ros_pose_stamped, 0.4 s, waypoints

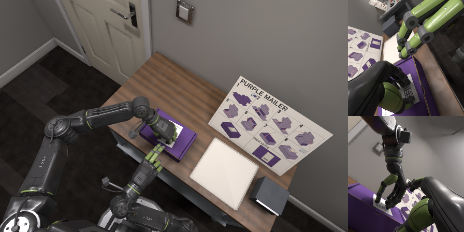R 394 -7 982, 78 -22 -58, 56 -14 82, 96, tips 15 -12 123, 24 106 124, 7 106 126, -10 40 66, -21 40 59. L 491 -5 942, 0 0 -100, 7 100 0, 27, tips 15 -27 124, 21 -66 125, 4 -70 127, -13 -68 122, -28 -69 110. Base. Camera 219 -92 1810, 41 9 -91, 35 -93 7
right_pose: {position: {x: 0.3944, y: -0.0072, z: 0.9819}, orientation: {x: 0.705, y: 0.541, z: 0.274, w: 0.369}}
right_gripper: {position: 0.0960}
right_thumb: {thumb_x: 0.0152, thumb_y: -0.0120, thumb_z: 0.1230}
right_index: {index_x: 0.0241, index_y: 0.1057, index_z: 0.1241}
right_middle: {middle_x: 0.0068, middle_y: 0.1065, middle_z: 0.1256}
right_ring: {ring_x: -0.0098, ring_y: 0.0402, ring_z: 0.0657}
right_little: {little_x: -0.0215, little_y: 0.0396, little_z: 0.0591}
left_pose: {position: {x: 0.4906, y: -0.0053, z: 0.9419}, orientation: {x: 0.037, y: 0.999, z: 0.000, w: 0.000}}
left_gripper: {position: 0.0265}
left_thumb: {thumb_x: 0.0153, thumb_y: -0.0267, thumb_z: 0.1243}
left_index: {index_x: 0.0207, index_y: -0.0665, index_z: 0.1252}
left_middle: {middle_x: 0.0037, middle_y: -0.0700, middle_z: 0.1266}
left_ring: {ring_x: -0.0127, ring_y: -0.0677, ring_z: 0.1216}
left_little: {little_x: -0.0278, little_y: -0.0692, little_z: 0.1096}
base: {forward: 0.0000, left: 0.0000, turn_left: 0.000}

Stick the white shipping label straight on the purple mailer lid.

right_pose: {position: {x: 0.3936, y: -0.0075, z: 0.9822}, orientation: {x: 0.705, y: 0.541, z: 0.274, w: 0.368}}
right_thumb: {thumb_x: 0.0152, thumb_y: -0.0122, thumb_z: 0.1230}
right_index: {index_x: 0.0241, index_y: 0.1059, index_z: 0.1240}
right_middle: {middle_x: 0.0068, middle_y: 0.1067, middle_z: 0.1256}
right_ring: {ring_x: -0.0099, ring_y: 0.0401, ring_z: 0.0654}
right_little: {little_x: -0.0213, little_y: 0.0396, little_z: 0.0585}
left_pose: {position: {x: 0.4959, y: 0.0353, z: 0.9806}, orientation: {x: 0.037, y: 0.999, z: 0.000, w: 0.001}}
left_gripper: {position: 0.0905}
left_thumb: {thumb_x: 0.0151, thumb_y: 0.0111, thumb_z: 0.1241}
left_index: {index_x: 0.0208, index_y: -0.1060, index_z: 0.1244}
left_middle: {middle_x: 0.0036, middle_y: -0.1027, middle_z: 0.1268}
left_ring: {ring_x: -0.0127, ring_y: -0.1058, ring_z: 0.1217}
left_little: {little_x: -0.0290, little_y: -0.1000, little_z: 0.1051}
base: {forward: 0.0000, left: 0.0001, turn_left: 0.000}
